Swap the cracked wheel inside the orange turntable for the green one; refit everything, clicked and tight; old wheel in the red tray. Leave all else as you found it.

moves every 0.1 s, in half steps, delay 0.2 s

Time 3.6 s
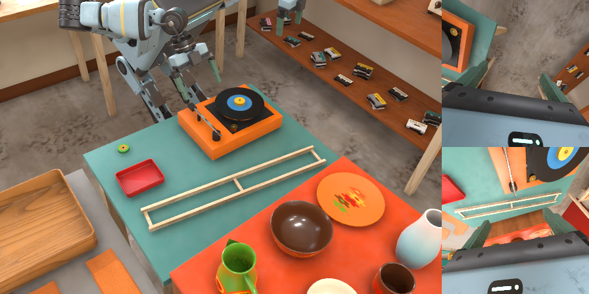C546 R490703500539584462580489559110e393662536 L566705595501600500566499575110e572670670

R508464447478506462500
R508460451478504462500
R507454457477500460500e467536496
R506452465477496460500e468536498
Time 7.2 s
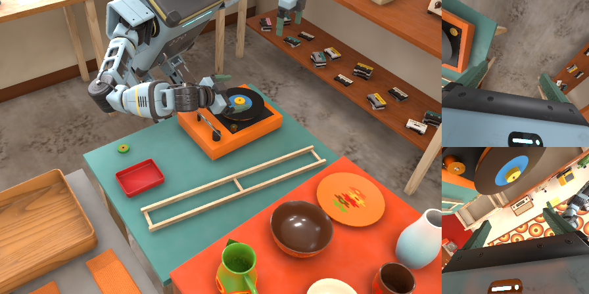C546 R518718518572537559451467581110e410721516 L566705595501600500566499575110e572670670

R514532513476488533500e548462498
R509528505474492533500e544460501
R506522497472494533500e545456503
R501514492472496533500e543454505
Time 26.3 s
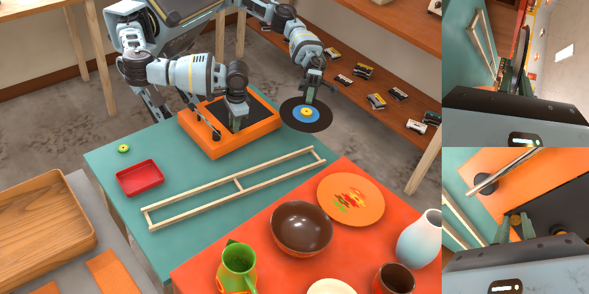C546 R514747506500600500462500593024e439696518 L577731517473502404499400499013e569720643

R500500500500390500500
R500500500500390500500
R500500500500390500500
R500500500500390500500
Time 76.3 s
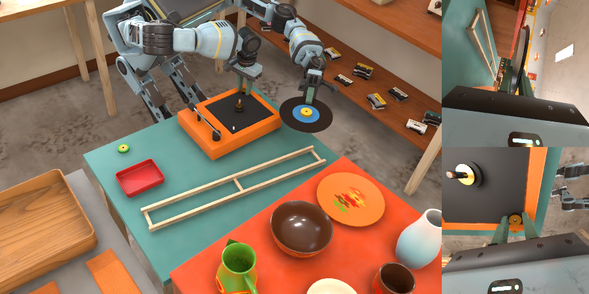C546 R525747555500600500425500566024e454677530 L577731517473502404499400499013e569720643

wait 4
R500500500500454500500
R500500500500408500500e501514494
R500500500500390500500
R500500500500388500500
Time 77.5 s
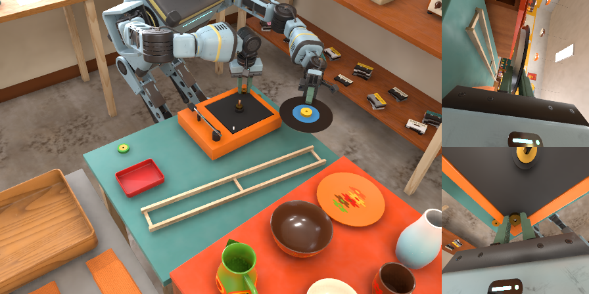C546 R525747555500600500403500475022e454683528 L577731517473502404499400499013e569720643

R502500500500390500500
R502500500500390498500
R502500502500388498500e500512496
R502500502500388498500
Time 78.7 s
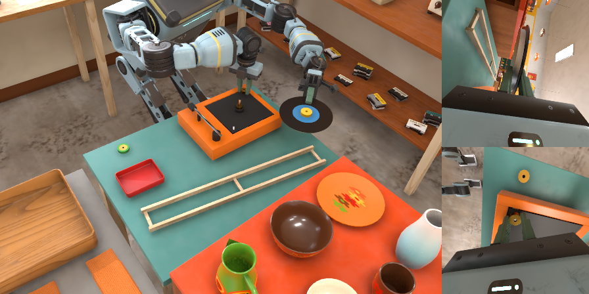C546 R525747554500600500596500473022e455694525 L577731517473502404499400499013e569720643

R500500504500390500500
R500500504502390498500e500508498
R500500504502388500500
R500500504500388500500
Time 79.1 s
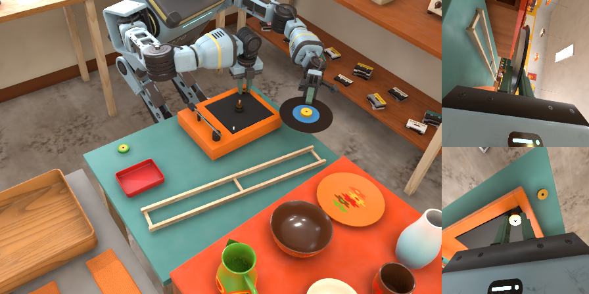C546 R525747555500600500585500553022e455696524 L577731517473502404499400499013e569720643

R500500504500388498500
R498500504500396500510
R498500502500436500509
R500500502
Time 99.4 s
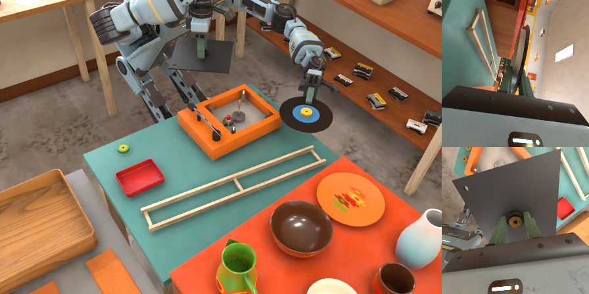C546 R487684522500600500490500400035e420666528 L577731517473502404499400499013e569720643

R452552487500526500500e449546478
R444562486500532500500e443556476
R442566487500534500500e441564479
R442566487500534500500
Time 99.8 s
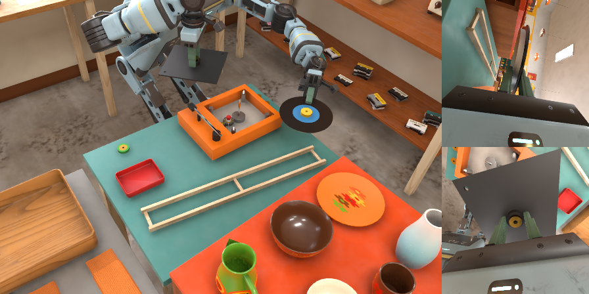C546 R478695520500600500472500404035e410674524 L577731517473502404499400499013e569720643

R440570485500536500500
R440568485500536500500e435560497
R440568485502534500500e438564501
R440568485500534500500e437554509
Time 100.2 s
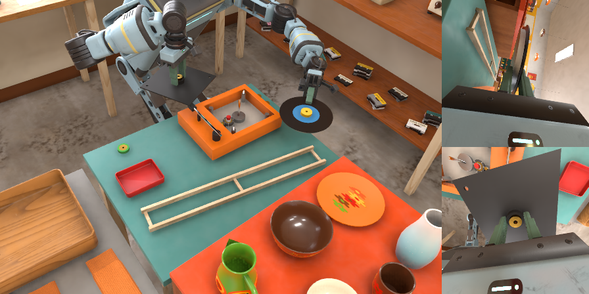C546 R467709517500600499450500413035e399684522 L577731517473502404499400499013e569720643

R440568485500534500500e439550515
R442568487500534500500e440550519
R450568488500534500500e448546520
R459568491500530500500e456536521
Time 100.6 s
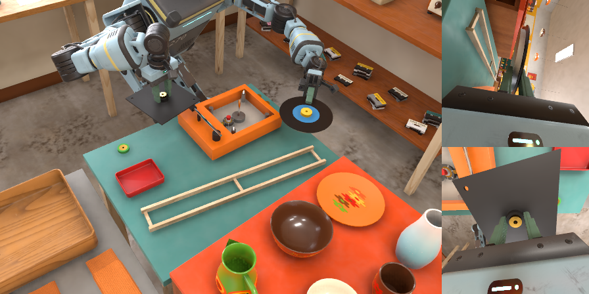C546 R454724514500600500429500430035e385697524 L577731517473502404499400499013e569720643

R471564493500516500500
R483562496
R492562499
R496562500500500502500
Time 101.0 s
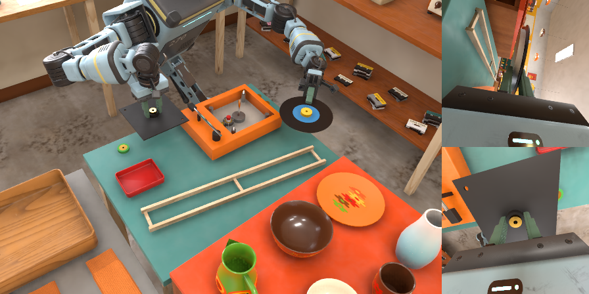C546 R446741512501600500418500443035e374706529 L577731517473502404499400499013e569720643

R498560500
R500558502
R500546502
R500532500
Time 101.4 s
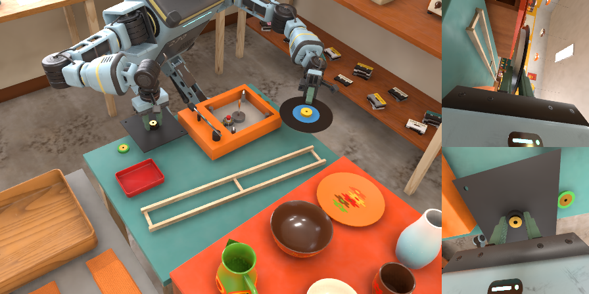C546 R445753512500600500418500443035e372708530 L577731517473502404499400499013e569720643

R498524500
R498520500
hold
R500502500
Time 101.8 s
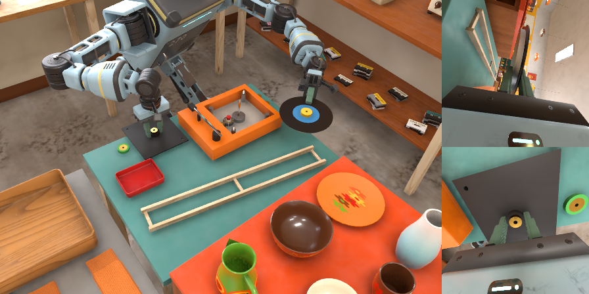C546 R445761512500600500418500443035e371710531 L577731517473502404499400499013e569720643

hold
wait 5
R500500500500500500512
hold
hold
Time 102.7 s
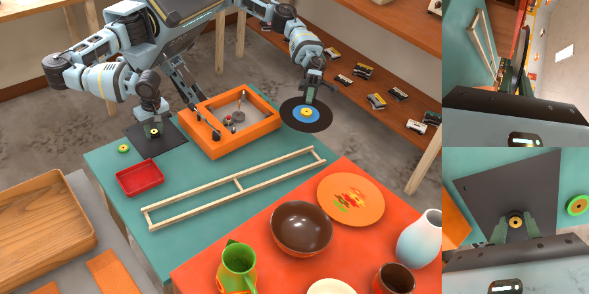C546 R445762512500600500418500443037e371710531 L577731517473502404499400499013e569720643

hold
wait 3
R500476502
R500452502
R504438502500492500500
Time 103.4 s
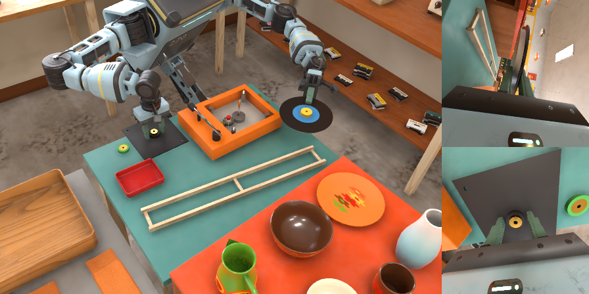C546 R445760512500600500418500443047e371710531 L577731517473502404499400499013e569720643

R510432503500484500496
R531422506500470500500
R552420510500456500497
R574432516500446500500
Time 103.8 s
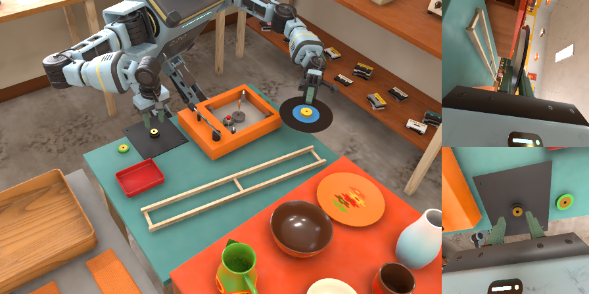C546 R449745512500600500426500433043e375707528 L577731517473502404499400499013e569720643

R589448518500442500500e586460464
R597464521500440500500e589456470
R599476521500442500495
R601488521500442500500
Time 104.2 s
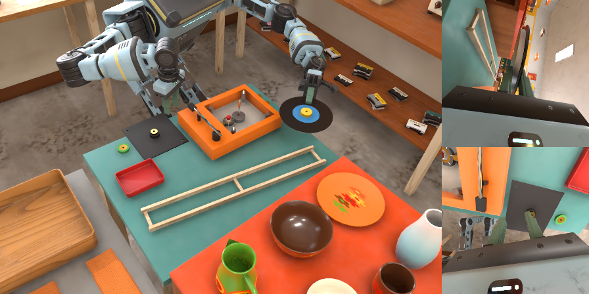C546 R464733515500600500455500410040e388701522 L577731517473502404499400499013e569720643

R603498522500440500500
R603506520500440498500
R601512521500438498497
R597522521500436498500
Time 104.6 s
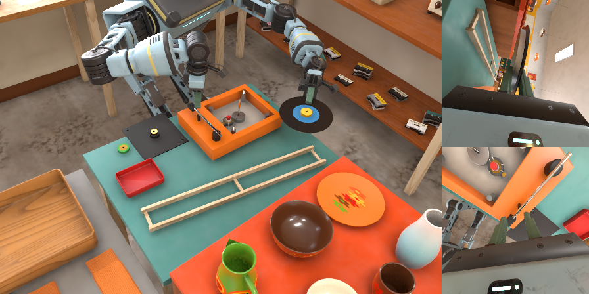C546 R489731520500600500505500400035e415694517 L577731517473502404499400499013e569720643

R589528518500438498500
R564532513500448500500e557506506
R539532510500460500500
R517520504500478498500
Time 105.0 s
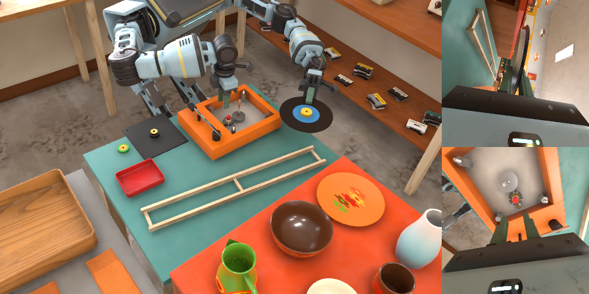C546 R508737524500600500548500412032e433695518 L577731517473502404499400499013e569720643

hold
hold
R500500500500500500500
R500500500
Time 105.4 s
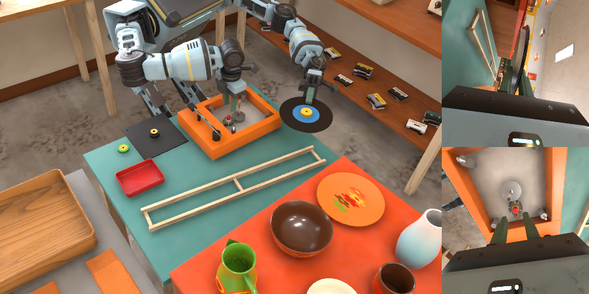C546 R510740524500600500557500418032e435696518 L577731517473502404499400499013e569720643

hold
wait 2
R498518500
R496540500
R496548500
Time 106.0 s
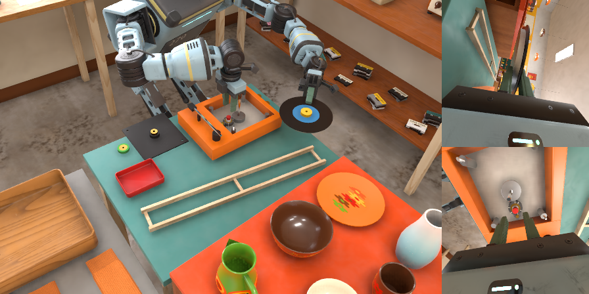C546 R510740524500600500557500418032e435696518 L577731517473502404499400499013e569720643

R498542500
R500532500
R498524502
R498512500
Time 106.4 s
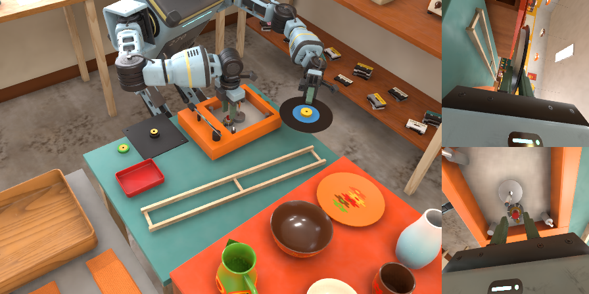C546 R510749524500600500557500418032e434700517 L577731517473502404499400499013e569720643

R500504500
hold
R500500500500500500468
hold
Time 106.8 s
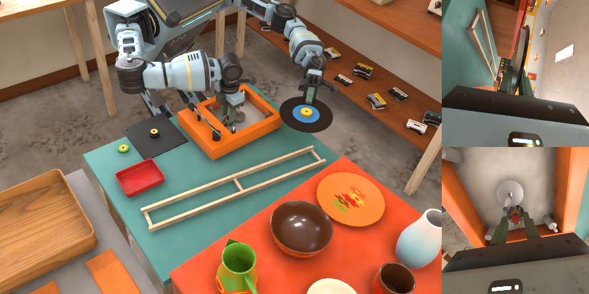C546 R510752524500600500557500418032e434702517 L577731517473502404499400499013e569720643

hold
hold
hold
hold
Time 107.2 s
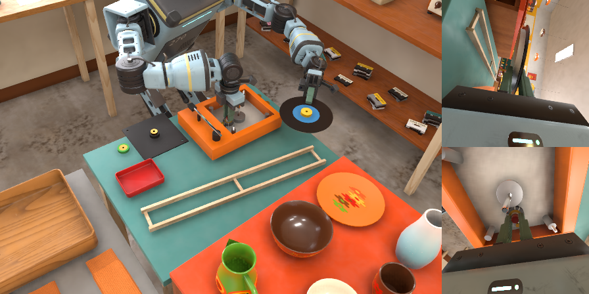C546 R510752524500600500557500418015e434702517 L577731517473502404499400499013e569720643

R498486502
R498476502
R500474502
hold
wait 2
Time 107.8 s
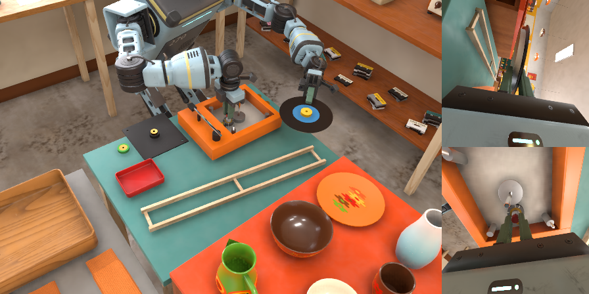C546 R510749524500600500557500418015e434700517 L577731517473501404499400499013e569720643

hold
R498474502
R501450506
R511432523e513464509
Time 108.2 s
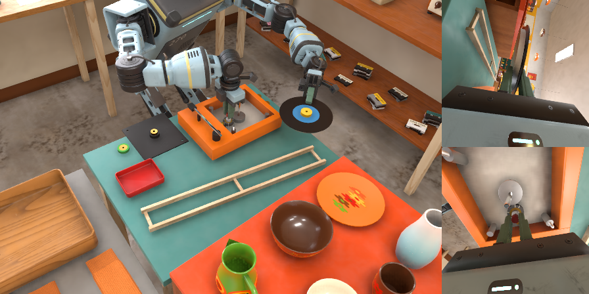C546 R510749524500600500557500418015e434700517 L577731517473502404499400499013e569720643

R519428544e526458513
R528444569e542464517
R536466588
R541490598
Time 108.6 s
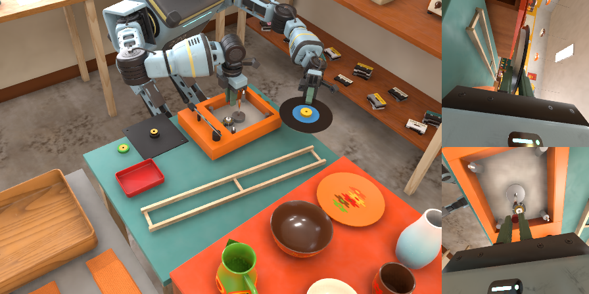C546 R513734531501600500557500418015e440692520 L577731517473502404499400499013e569720643

R542508600
R540526598
R539536596
R536548588e560512527
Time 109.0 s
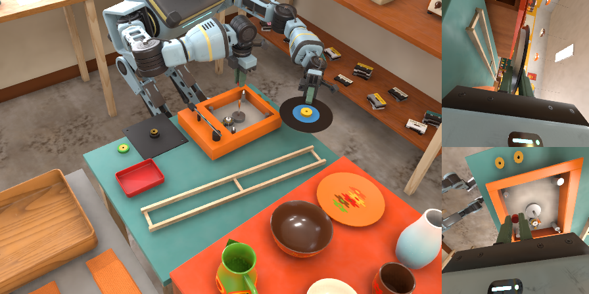C546 R522733552500600500557500418015e453690525 L577731517473502404499400499013e569720643

R531560581e553516526
R528574569e547526523
R522584554
R512578533
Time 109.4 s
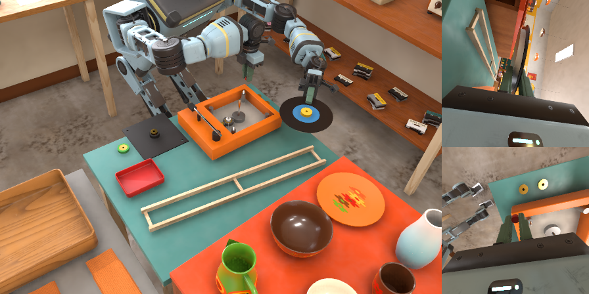C546 R530744570500600500557500418015e466694531 L577731517473501404499400499013e569720643

R503560512
R500542502
R500528500
R500512500
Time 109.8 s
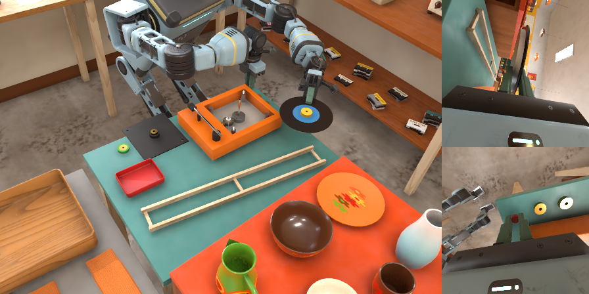C546 R532760576500600500557500418015e470701532 L577731517473502404499400499013e569720643

hold
hold
R500502500500500500512
hold
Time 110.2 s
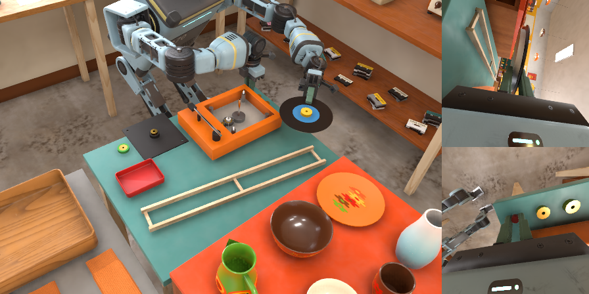C546 R532762576500600500557500418015e470702532 L577731517473502404499400499013e569720643

hold
hold
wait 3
R498476500
R498452498
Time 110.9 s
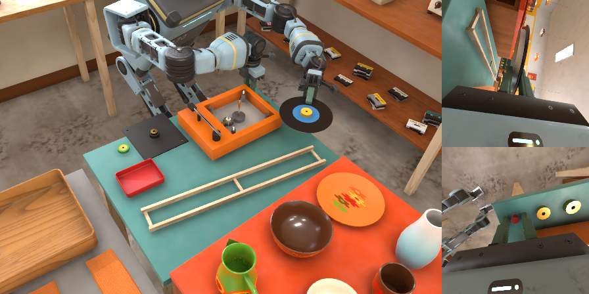C546 R532763576500600500557500418027e470702532 L577731517473502404499400499013e569720643

R495432489
R489422473500500500503
R481418454
R472426435
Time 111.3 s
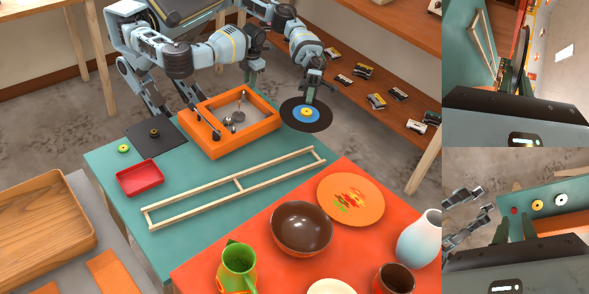C546 R531749573501600500557500418030e467696531 L577731517473501404499400499013e569720643

R467440421e440472473
R464454416
R464464412
R461474406500500500503
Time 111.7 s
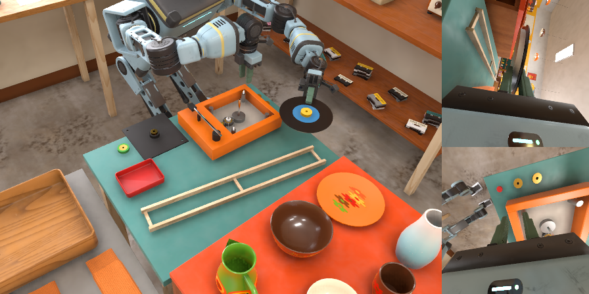C546 R525737559501600500557500418030e458691527 L577731517473502404499400499013e569720643

R459486402
R459500404
R462518412e450510484
R467536421498500502500e458516487
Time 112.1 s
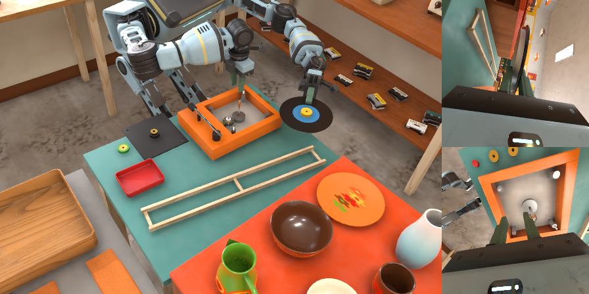C546 R515732536501600501557500418033e441692520 L577731517473502404499400499013e569720643

R478544446
R489546473
R495526493
R498510500
